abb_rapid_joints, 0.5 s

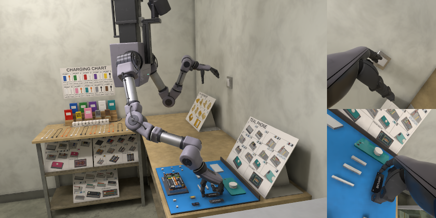R joints 10 32 64 55 -47 -39, 484 -504 22, 0 0 -100, 97 25 0, 46, tips 15 5 124, 24 88 126, 5 44 74, -11 40 66, -27 38 60. L joints 18 14 140 0 -100 0, 480 345 444, 35 24 -91, -93 1 -35, 96, tips 15 12 123, 26 -105 124, 5 -106 125, -16 -106 122, -40 -102 103. Torso joints 570. Base. Camera 474 -1578 665, -18 96 -22, 98 17 -5
T_ROB_R: MoveAbsJ [10.1,31.9,64.3,54.6,-47.1,-38.7], vmax, fine, tool0;
T_ROB_R: g_MoveTo 46.1;
T_ROB_R: Set_thumb [15.1,4.5,124.4];
T_ROB_R: Set_index [24.2,87.7,125.8];
T_ROB_R: Set_middle [5.0,43.6,74.4];
T_ROB_R: Set_ring [-11.3,40.3,66.2];
T_ROB_R: Set_little [-27.0,37.6,59.9];
T_ROB_L: MoveAbsJ [18.2,13.9,139.9,0.0,-100.2,-0.1], vmax, fine, tool0;
T_ROB_L: g_MoveTo 96.0;
T_ROB_L: Set_thumb [15.0,12.0,123.1];
T_ROB_L: Set_index [25.9,-105.4,124.4];
T_ROB_L: Set_middle [5.0,-106.2,125.3];
T_ROB_L: Set_ring [-16.1,-106.3,121.7];
T_ROB_L: Set_little [-39.7,-102.0,103.2];
Set_torso [569.8];
Set_base [0.0,0.0,0.0];

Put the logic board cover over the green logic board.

T_ROB_R: MoveAbsJ [10.0,31.8,64.0,54.9,-46.8,-39.0], vmax, fine, tool0;
T_ROB_R: g_MoveTo 39.8;
T_ROB_R: Set_thumb [15.1,8.5,124.4];
T_ROB_R: Set_index [24.2,82.9,125.7];
T_ROB_R: Set_middle [5.0,43.4,74.0];
T_ROB_R: Set_ring [-11.3,40.2,66.3];
T_ROB_R: Set_little [-27.1,37.6,59.3];
T_ROB_L: MoveAbsJ [18.1,14.0,139.9,0.1,-100.3,0.0], vmax, fine, tool0;
T_ROB_L: Set_thumb [15.0,11.9,123.1];
Set_base [0.0,0.1,0.0];
